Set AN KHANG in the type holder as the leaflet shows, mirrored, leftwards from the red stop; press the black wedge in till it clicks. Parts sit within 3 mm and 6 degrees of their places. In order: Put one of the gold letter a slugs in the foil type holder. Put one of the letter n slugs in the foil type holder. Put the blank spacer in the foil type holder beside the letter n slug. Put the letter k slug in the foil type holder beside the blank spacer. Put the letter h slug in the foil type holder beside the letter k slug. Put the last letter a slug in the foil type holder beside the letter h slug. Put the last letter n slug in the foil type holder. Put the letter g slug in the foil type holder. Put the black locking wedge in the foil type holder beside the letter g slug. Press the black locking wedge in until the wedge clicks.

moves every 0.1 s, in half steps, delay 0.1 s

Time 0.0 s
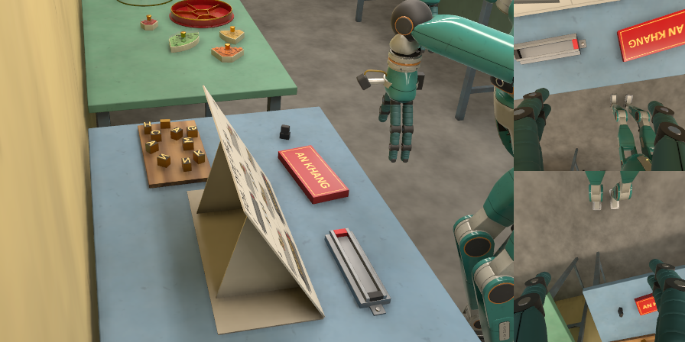C535 R607647615500600500504500400126t500425646i512574647m488574647e610608688 L571658512500600500497500600126t500575645i512426647m488426647e636611475

hold
R502490501e499502497 L502488501
R504470500501500503500e502500492 L502466501501500503500e502500501
R504452500500500504500e512486490 L502446501500500504500e504494506
R503450499e520478490 L504448497498500504500e507482512
R500464500500500500500e524484492 L503462499e506482521
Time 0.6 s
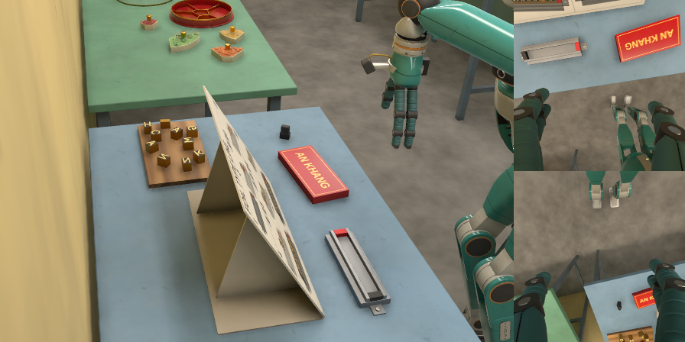C535 R607637615497600500504500400126t500425646i512574647m488574647e613605686 L572647512497600500497500600126t500575645i512426647m488426647e637608477

R497482501501500498500e520498490 L498486499500500496500e502492523
R493502501500500496500e507516490 L494510499501500494500e493508519
R494514499e495522496 L494522499
R496506500
hold
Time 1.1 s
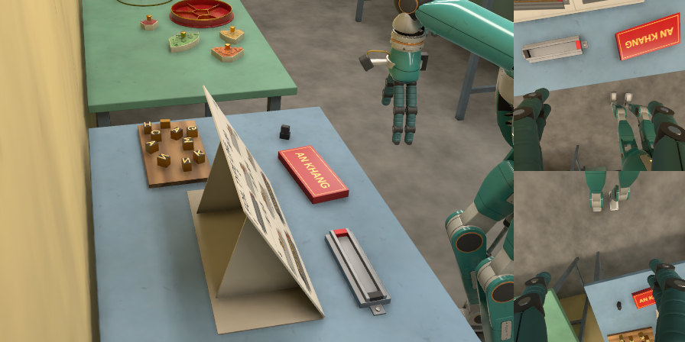C535 R606637615500600500504500400126t500425646i512574647m488574647e615607684 L571648512500600500497500600126t500575645i512426647m488426647e636609480

hold
hold
B504501504
B513504511
B524508519
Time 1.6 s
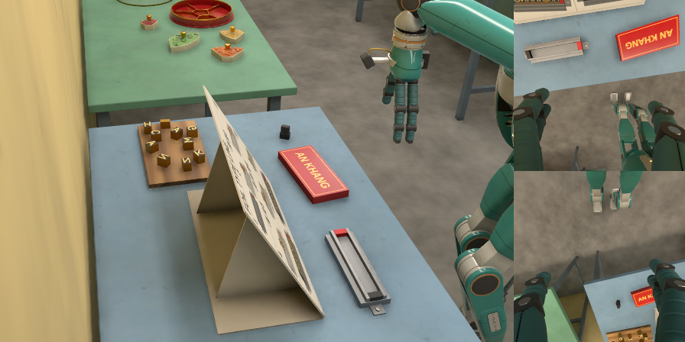C535 R604636612499600499506499400126t500425646i512574647m488574647e611607682 L570647508499600500495500600126t500575645i512426647m488426647e636609478

R494502495501500498500 B533511526
B541513533
R497500498 B549516540
B555519545
B559520548
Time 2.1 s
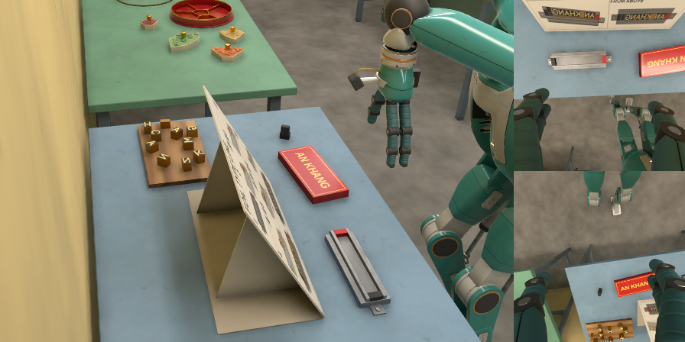C535 R580636591500600500519500402126t500425646i512574647m488574647e577606660 L560647484499600500482500598126t500575645i512426647m488426647e629609462

B561521550
B563522552
B562522552
B560522550
B557520547
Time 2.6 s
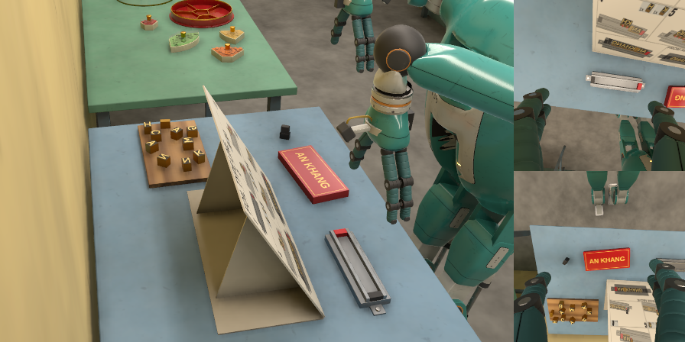C535 R547636549500600500539500408126t500425646i512574647m488574647e534607621 L550647440500600500462500593126t500575645i512426647m488426647e624609436

B552518543
B546515538
B538512531
B529509524
B520507516
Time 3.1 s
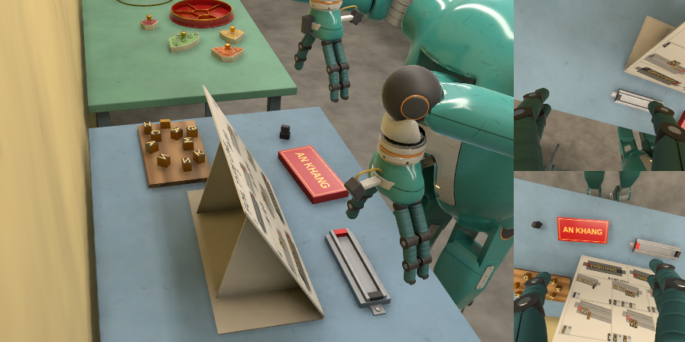C535 R534636524500600500550500413126t500425646i512574647m488574647e510607590 L549647416500600500451500587126t500575645i512426647m488426647e623609418

B510503508
hold
hold
hold
hold
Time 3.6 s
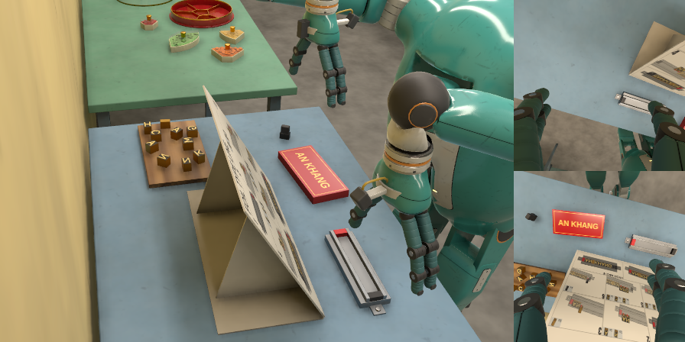C535 R533636522500600500551500414126t500425646i512574647m488574647e507606586 L550647414499600500450500587126t500575645i512426647m488426647e623609417

hold
hold
hold
R500500503t500501500i500499500m500499500
R496506508500502500500t500509500i500491500m500491500
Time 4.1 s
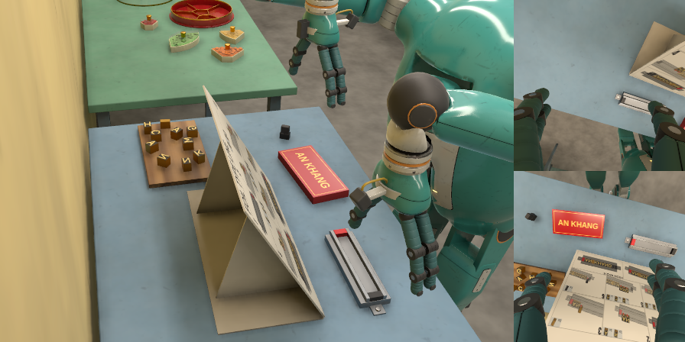C535 R533636521500600500551500414126t500425646i512573647m488573647e507607586 L550647414500600500450500587126t500575645i512426647m488426647e623609416

R490512517500506500500t500512500i500488500m500488500e498492528
R480522537500514500500t500511500i500489500m500489500e500480559
R473532554500520500500t500508499i500490499m500490499e505476583
R461542572500526500500t500506500i500489500m500489500e513476604
R453552585500530500500t500506500i500489500m500489500e519494615
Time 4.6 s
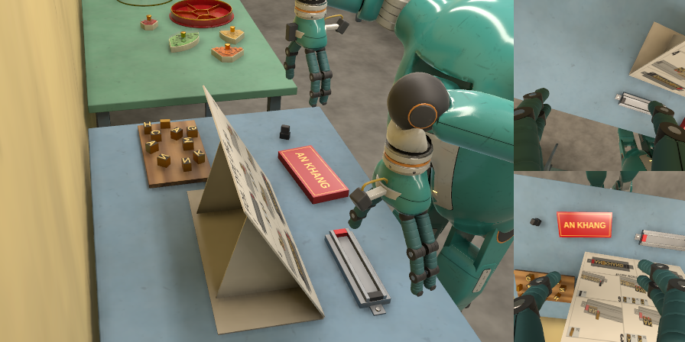C535 R526643533499600500537500407098t500441646i512556647m488556647e508602604 L550647414499600500450500587126t500575645i512426647m488426647e623609416

R449556593500534500500t500506500i500488500m500488500
R447556595500534500500t500507500i500489500m500489500
R447554595502534499500t500508500i500489500m500489500 L500502500
R446550593500532500500t500508500i500488500m500488500
R445544581500530500500t500509500i500488500m500488500
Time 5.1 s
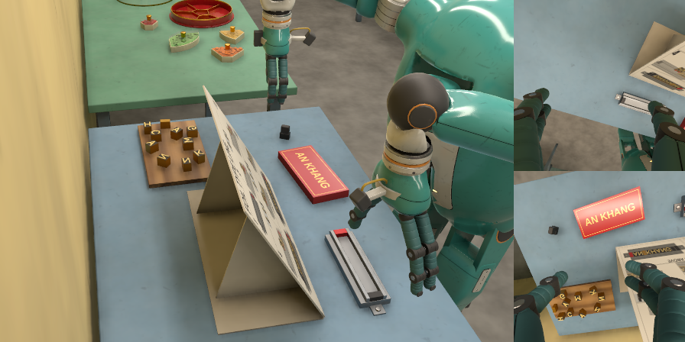C535 R509660561500600500504500400068t500452646i512537647m488537647e517606633 L550647414500600500450500587126t500575645i512426647m488426647e623609417

R446538569501528502500t500509500i500488500m500488500 L500500500
R443534551501524502500t500509500i500489500m500489500
R438530537500524500500t500511500i500494500m500494500
R426532524500526500500t500512500i500496500m500496500
R415532512501526502500t500512500
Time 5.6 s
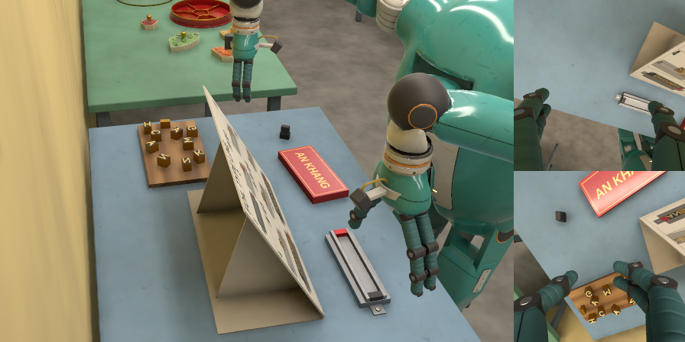C535 R494668571500600500481500402042t500466646i512526647m488526647e521609642 L550647414500600500450500587126t500575645i512426647m488426647e623609417

R401538500501530502500t500507498i500493498m500493498
R393544491500532500500t500503500i500499500m500499500
R387548487501534502500t500502500i500501500m500501500
R389550486500534503500
R394554490500534503500
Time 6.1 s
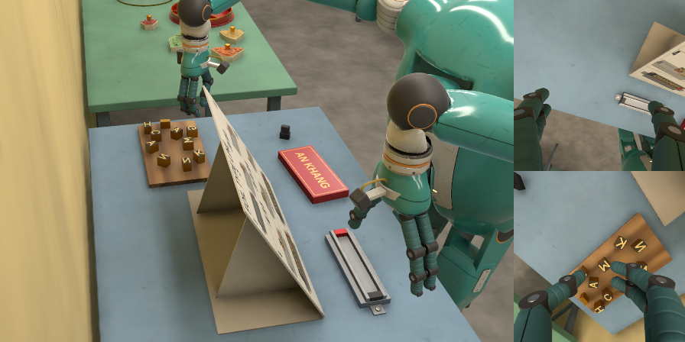C535 R465680569501600500453500412033t500474646i512524646m488524646e512619628 L550647414500600500450500587126t500575645i512426647m488426647e623609417

R398554495500532503500
R412548497500528503500
R430540496500522503500
R456530497501512502500
R479520498501506502500
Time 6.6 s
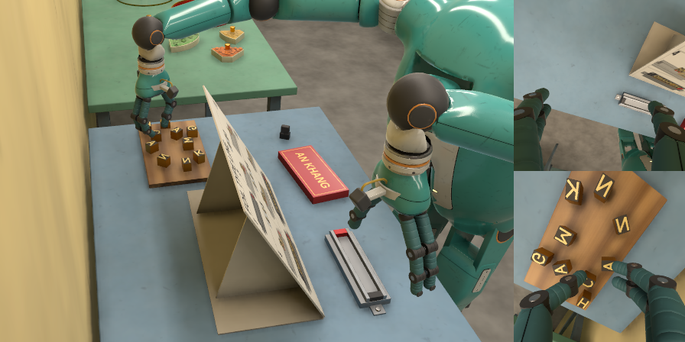C535 R444693569501600500434501425033t500474645i512524647m488524647e507628609 L550647414500600500450500587126t500575645i512426647m488426647e623609417

R492510499
hold
hold
hold
R500504493500504500500
R499510486498508501500
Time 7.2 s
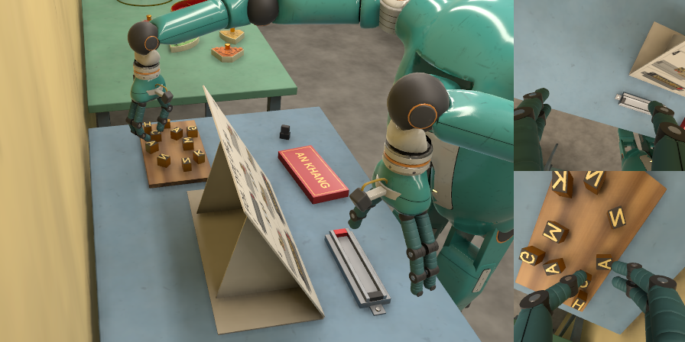C535 R443694568500600500432500426033t500474645i512524647m488524647e507629607 L550647414500600500450500587126t500575645i512426647m488426647e623609417

R498520484500506503500
R499528488500504500500
R501526494e497506490
R499518498500502500500
R500508500
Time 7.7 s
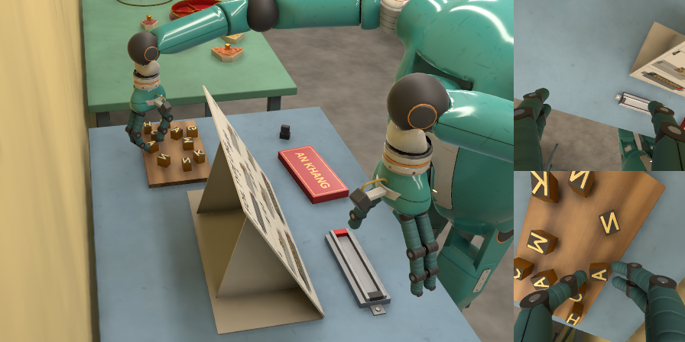C535 R443700566500600500430500429033t500474645i512524647m488524647e506631604 L550647414500600500450500587126t500575645i512426647m488426647e623609416

hold
hold
R500502500
hold
hold
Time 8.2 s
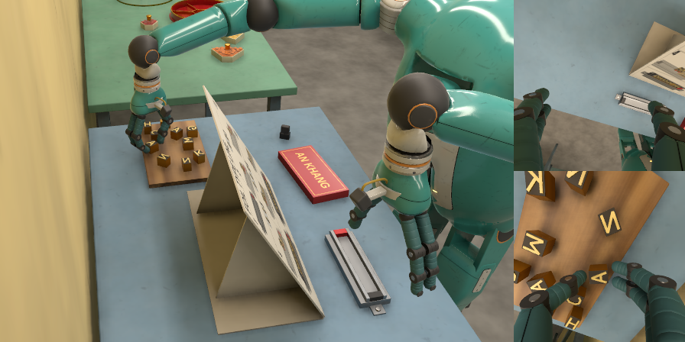C535 R443701566500600500429500429033t500474645i512524647m488524647e506631604 L550647414500600500450500587126t500575645i512426647m488426647e623609416

Rt500508500i500492500m500492500
Rt500512500i500488500m500488500
Rt500506500i500495500m500495500
Rt500502498i500500499m500499499
Rt500506496i500497497m500496497
Rt500509496i500494497m500493497
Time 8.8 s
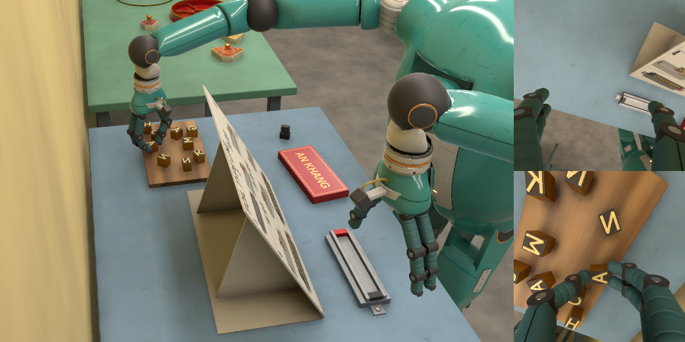C535 R443701566500600500429500429022t500480645i512519647m488519647e506631604 L550647414500600500450500587126t500575645i512426647m488426647e623609416

R500492500
R500482500t500508498i500495499m500492498
R503468500500498500500i500498500m500491497
R508456501500496500500t500508497m500490497
R522458504500490500500t500508497i500498500m500489497
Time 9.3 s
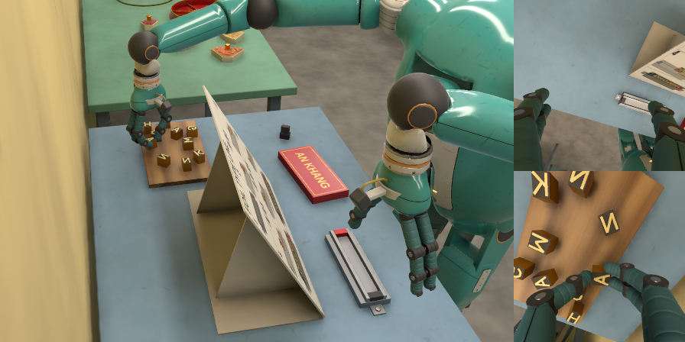C535 R443694566500600500430500428017t500483644i512514645m488519646e506628607 L550647414500600500450500587126t500575645i512426647m488426647e623609416

R542474507500480500500
R567490511502468499500
R589496515500456500500
R608498513499446498500
R620500510500442497500t500508497m500488496e531474574
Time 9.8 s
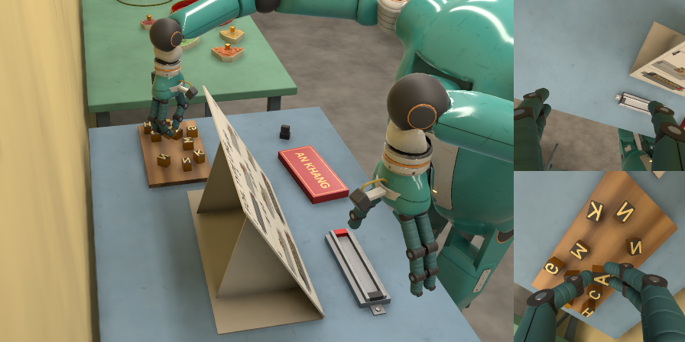C535 R463691569499600500458500409016t500483644i512514645m488519647e511624627 L550647414500600500450500587126t500575645i512426647m488426647e623609416

R623500500500442497500e529474558
R623500493500440497500e525480546
R619500484499440498500e517486527
R613504473500444497500
R607500460500444497500
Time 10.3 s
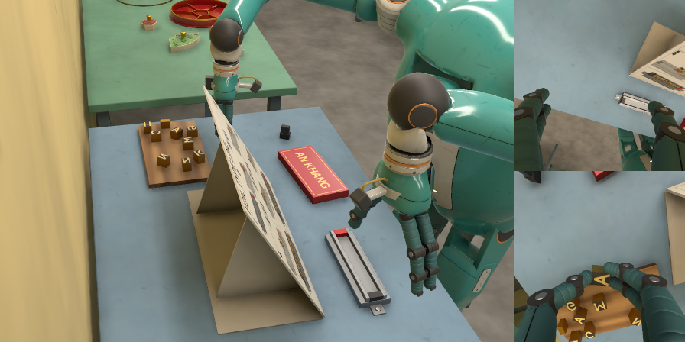C535 R496691567499600500512500401016t500483644i512514645m488519647e517619637 L550647414500600500450500587126t500575645i512426647m488426647e623609416

R600500448500444497500
R595500437499444498500
R586500428499444498500
R581500417500444497500
R575500406502442499500e462526392
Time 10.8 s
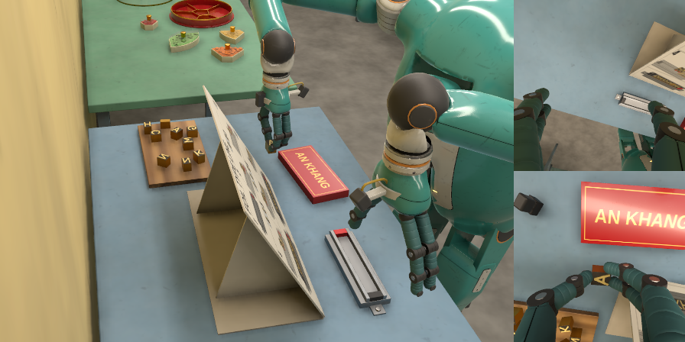C535 R519691551500600500557500418016t500483644i512514645m488519647e510625623 L550647414500600500450500587126t500575645i512426647m488426647e623609416

R569500401500442500500e470522379
R563500396499442498500e481520374
R555500391499442498500
R550500388499442498500
R546500386499442498500
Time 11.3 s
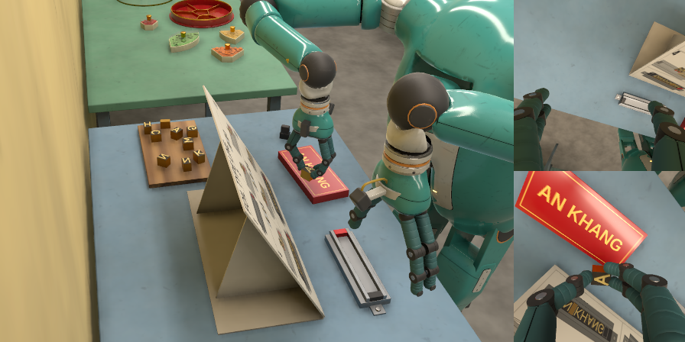C535 R539691520500600500594500466016t500483644i512514645m488519647e506630588 L550647414500600500450500587126t500575645i512426647m488426647e623609416

R542500384498440501500
R537498390498444501500i500500501m500487495
R532498401497450500500
R525504418497458500500
R517510438498468501500
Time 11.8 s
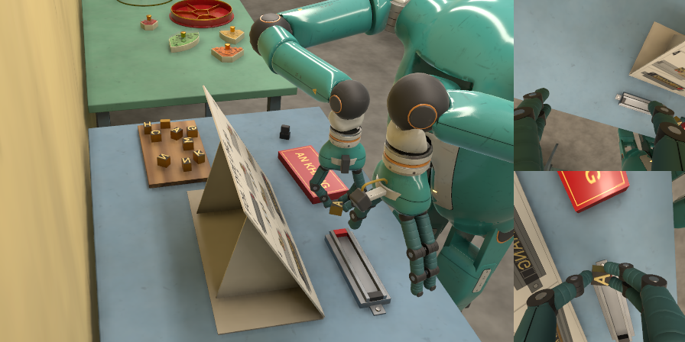C535 R548691494500600500599500511016t500483644i512514646m488519646e515631559 L550647414500600500450500587126t500575645i512426647m488426647e623609416

R509518461500480500500
R503522480
R501518494497498500500
hold
hold
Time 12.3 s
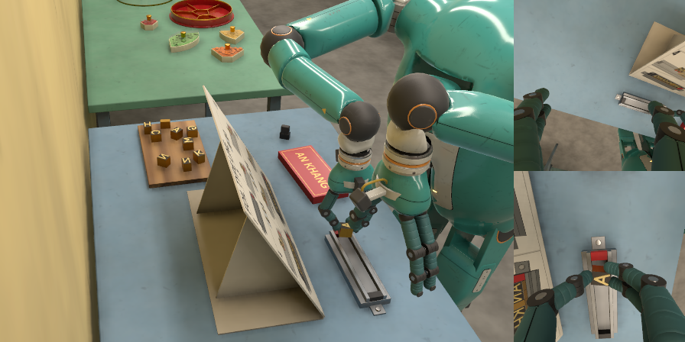C535 R550696487500600500597500524016t500483644i512514646m488519646e517633554 L550647414500600500450500587126t500575645i512426647m488426647e623609416

hold
R500500500500496500500
R500504497501480502500
R500508497501466502500
R500510497500474500500
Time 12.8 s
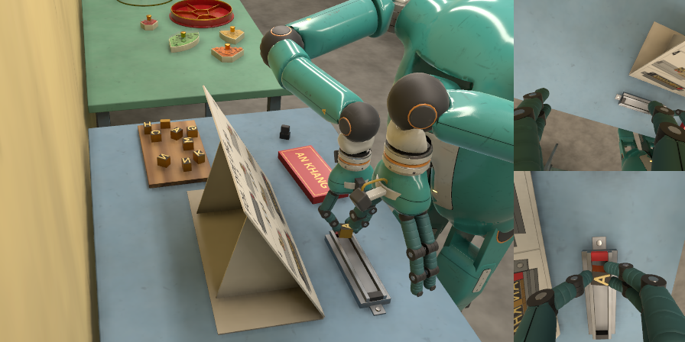C535 R550697486499600500594500534016t500483644i512514646m488519646e518633554 L550647414500600500450500587126t500575645i512426647m488426647e623609416

R500510500
R500510500500498500500
R500510500
R500508503
R499506506
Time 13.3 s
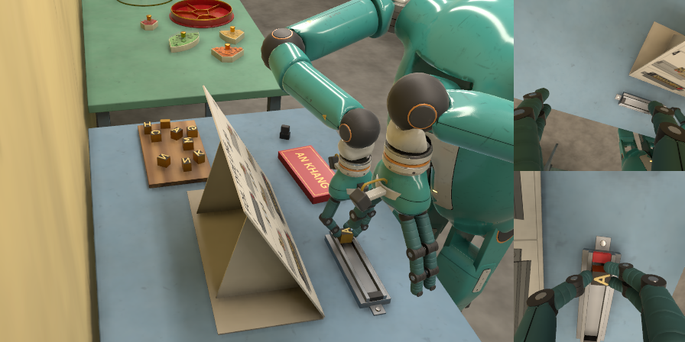C535 R550700486499600500591500542016t500483644i512514646m488519646e518635554 L550647414500600500450500587126t500575645i512426647m488426647e623609416

R499504508
R499502508
R499502506
hold
hold
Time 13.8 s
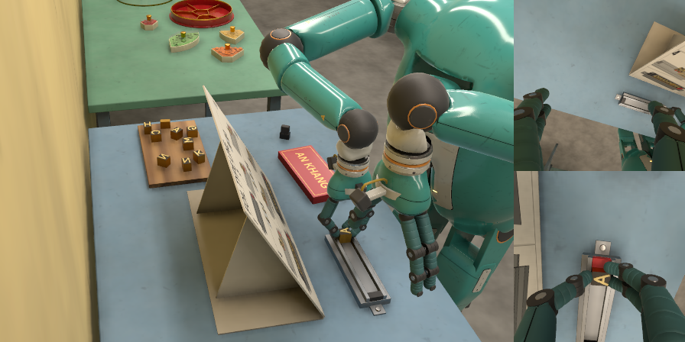C535 R550700488499600500591501541016t500483644i512514646m488519646e517635555 L550647414500600500450500587126t500575645i512426647m488426647e623609416

Rt500505499m500492498
Rt500501500m500499500
Rt500499500i500501500m500501500
Rt500498499i500503500m500503500
Rt500497499i500505500m500504500
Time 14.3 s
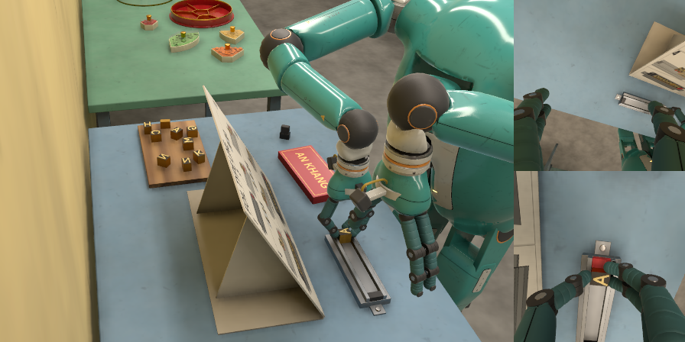C535 R550700488500600500591500541019t500481645i512514646m488519646e517635555 L550647414500600500450500587126t500575645i512426647m488426647e623609416

Rt500495500i500509500m500506500
Rt500495501m500507501
Ri500506501
R500496500i500505501m500501501
R500486500m500499500
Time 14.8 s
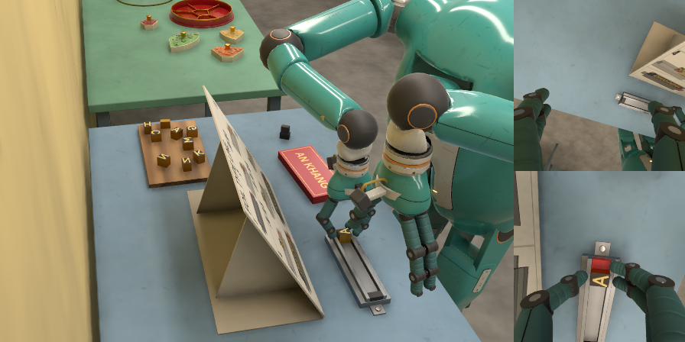C535 R550700488499600500591500541032t500475645i512522646m488526647e517635555 L550647414500600500450500587126t500575645i512426647m488426647e623609416

R500472503500500497500
R497460512500502497500i500501500
R492460530500506500500i500499500m500499500e481470526
R487472554501510502500i500499500
R479484577500514500500
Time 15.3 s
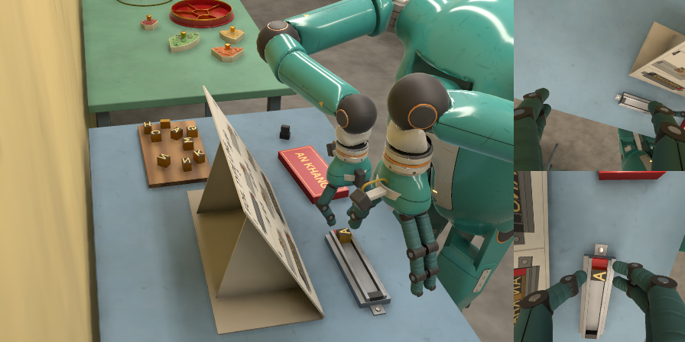C535 R548692495500600500593500538033t500475645i512525647m488525647e513629561 L550647414500600500450500587126t500575645i512426647m488426647e623609416

R472488599500518500500
R467490612500520500500
R461490617502520499500
R454490614502520499500
R447488612502522499500
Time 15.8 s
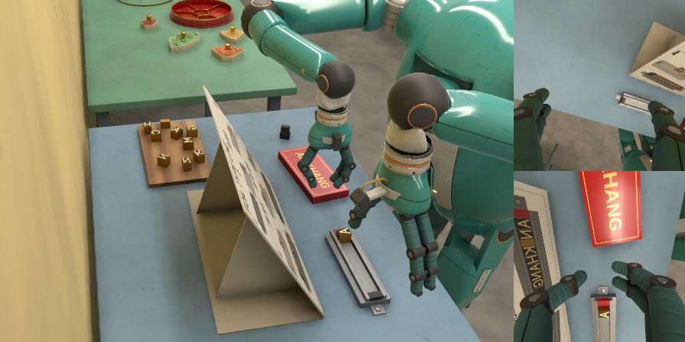C535 R539689521500600500598500522033t500475645i512524647m488525647e505627592 L550647414500600500450500587126t500575645i512426647m488426647e623609416

R439490608503522500500
R430492602503522500500
R423492592502520499500
R412494580500520500500e532466595
R406496568501520502500
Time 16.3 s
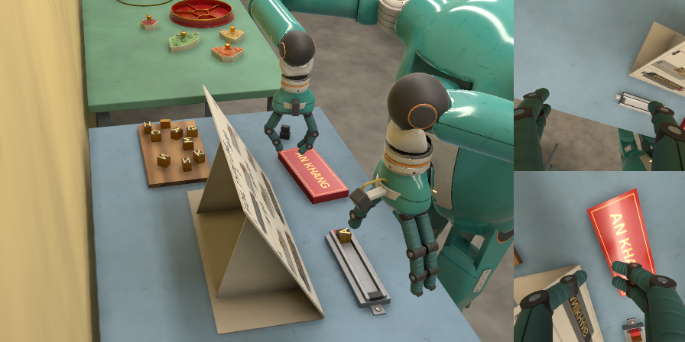C535 R518686550500600500600500500033t500475645i512524647m488525647e511619625 L550647414500600500450500587126t500575645i512426647m488426647e623609416

R399498555503520500500
R396500540502520499500
R390504525500520500500
R385508511500520503500
R380510498501520502500
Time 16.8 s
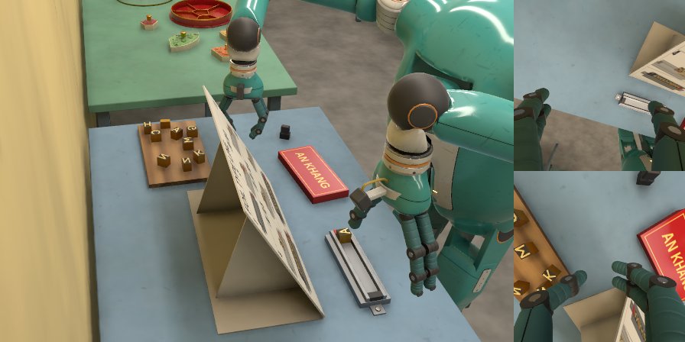C535 R491686560501600500598499483033t500475645i512524647m488525647e513619630 L550647414500600500450500587126t500575645i512426647m488426647e623609416

R379514486501522502500
R381516475500522503500e472520424
R392518469500520503500
R408516468501516502500
R431520473501512502500
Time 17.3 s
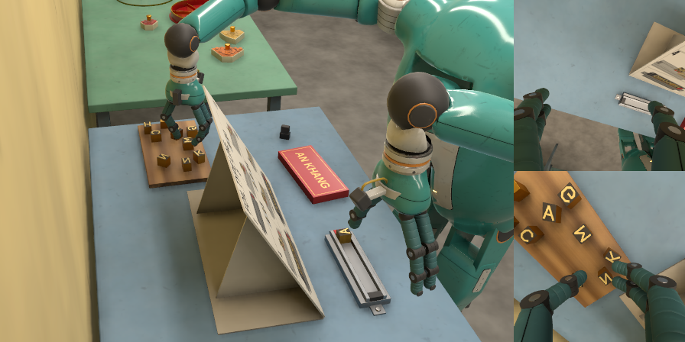C535 R460690555501600500593499464033t500475645i512524647m488525647e507625610 L550647414499600500450500587126t500575645i512426647m488426647e623609417

R459518480501508504500
R480514490
hold
R499502498
hold
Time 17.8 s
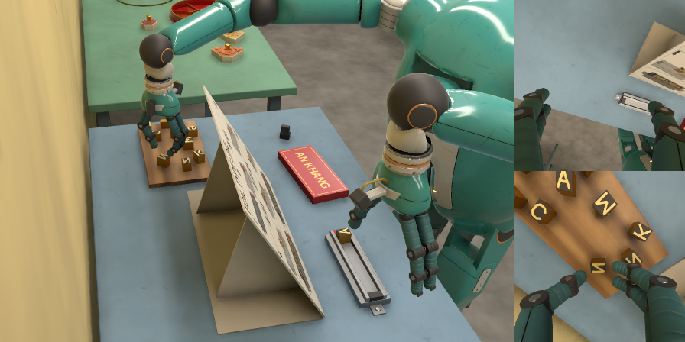C535 R452694551500600501591500459033t500475645i512524647m488525647e506627603 L550647414500600500450500587126t500575645i512426647m488426647e623609416

hold
R499508498499502498500
R497514500
R497524500500502500500
R499528498
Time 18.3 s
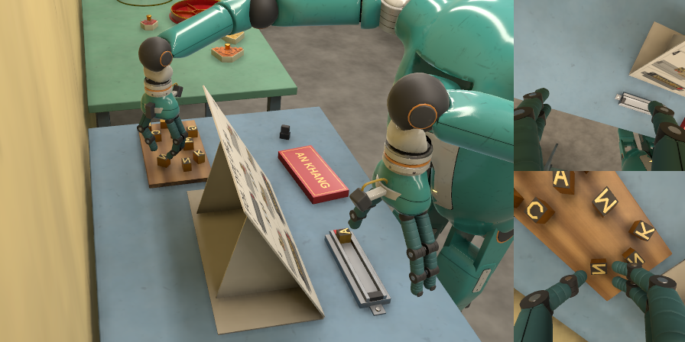C535 R451697551500600500591500458033t500475645i512524647m488525647e506629602 L550647414500600500450500587126t500575645i512426647m488426647e623609416

R500524500
R500518500
R500510500
hold
hold
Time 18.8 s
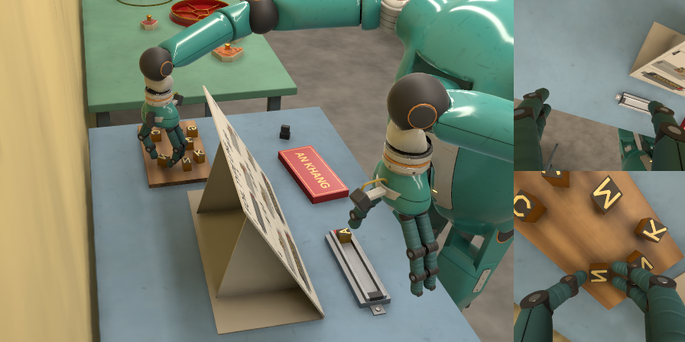C535 R451701551500600500591500458033t500475645i512524647m488525647e506631601 L550647414500600500450500587126t500575645i512426647m488426647e623609416

Rt500504500i500496500m500495500
Rt500512500i500488500m500488500
Rt500504500i500497500m500497500
Rt500503499i500497499m500497499
Rt500506497i500495498m500496498
Rt500510496i500492497m500493497
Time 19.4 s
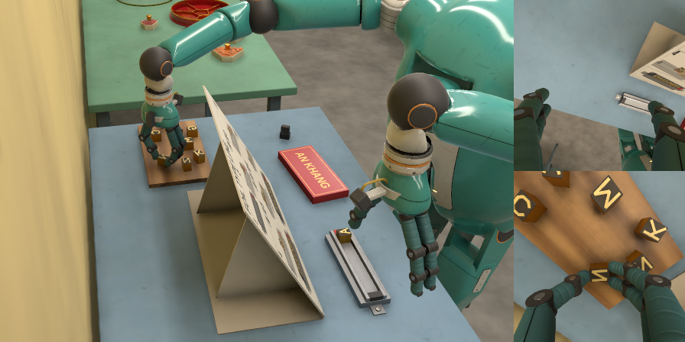C535 R451701551500600500591500458022t500480645i512519647m488519646e506631601 L550647414500600500450500587126t500575645i512426647m488426647e623609416

R500498500
R500488500t500509497i500491497m500494498
R501474502498500501500i500489497m500498500
R507460503
R518456504500498500500i500488496
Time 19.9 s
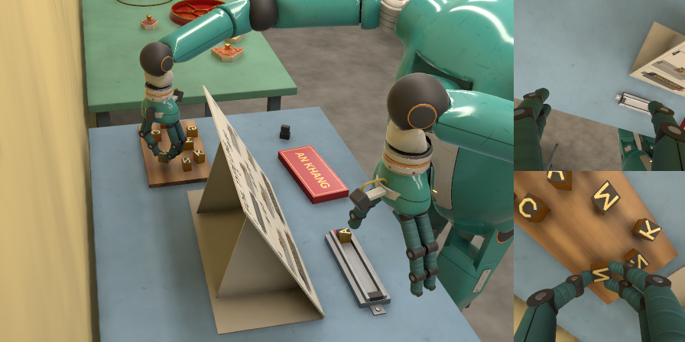C535 R452696551500600500591500458016t500483644i512520647m488513645e506629603 L550647414500600500450500587126t500575645i512426647m488426647e623609416

R539466509500494500500t500508497e503472542
R562482514500492500500
R588494520499488498500
R609498525500486497500
R621500524502484499500
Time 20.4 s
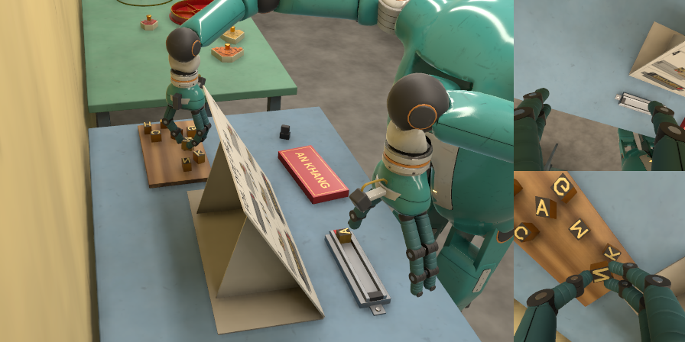C535 R471691556500600500594500466016t500483644i512519647m488513645e509623621 L550647414500600500450500587126t500575645i512426647m488426647e623609416

R624500519499484498500
R625500509499484498500e521480546
R623500496500484497500
R618500479500484497500
R610500465500484497500
